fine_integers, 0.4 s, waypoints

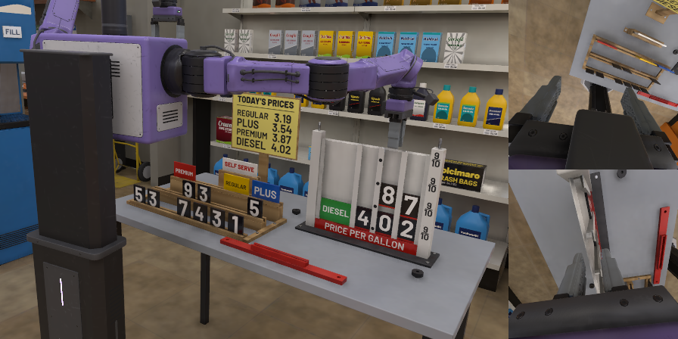R 425 -660 318, 0 0 -100, -98 18 0, 26. L 530 180 564, 0 0 -100, 0 -100 0, 94. Base. Camera -872 -810 558, 88 39 -26, 42 -91 4
42527,-65952,31833,-20087,24119,-26,2638,52985,17980,56359,-31412,-5,-2,9400,0,0,0

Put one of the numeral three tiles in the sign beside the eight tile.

42517,-65882,32887,-20044,24172,21,2638,52953,17995,56384,-31410,-7,-5,9400,-9,1,10
